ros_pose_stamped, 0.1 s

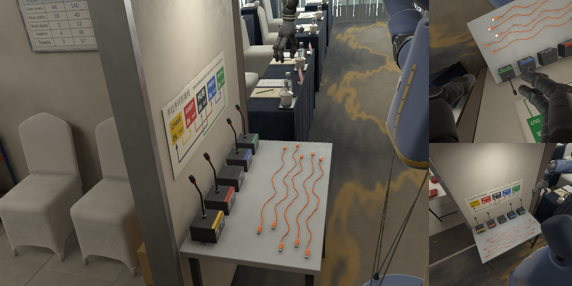R 593 -513 535, 11 4 -99, 53 84 10, 85, tips 0 -60 177, 15 47 177, -15 47 177. Base. Camera 531 1491 1085, 21 -87 -45, -98 -18 -10
pose: {position: {x: 0.5925, y: -0.5129, z: 0.5353}, orientation: {x: 0.280, y: 0.958, z: 0.036, w: 0.048}}
gripper: {position: 0.0848}
thumb: {thumb_x: 0.0000, thumb_y: -0.0602, thumb_z: 0.1767}
index: {index_x: 0.0152, index_y: 0.0471, index_z: 0.1768}
middle: {middle_x: -0.0152, middle_y: 0.0471, middle_z: 0.1768}
base: {forward: 0.0000, left: 0.0000, turn_left: 0.000}

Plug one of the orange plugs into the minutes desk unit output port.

pose: {position: {x: 0.5835, y: -0.5519, z: 0.5177}, orientation: {x: 0.338, y: 0.939, z: 0.037, w: 0.051}}
gripper: {position: 0.0646}
thumb: {thumb_x: 0.0000, thumb_y: -0.0502, thumb_z: 0.1767}
index: {index_x: 0.0152, index_y: 0.0341, index_z: 0.1598}
middle: {middle_x: -0.0152, middle_y: 0.0341, middle_z: 0.1598}
base: {forward: 0.0000, left: -0.0001, turn_left: 0.000}
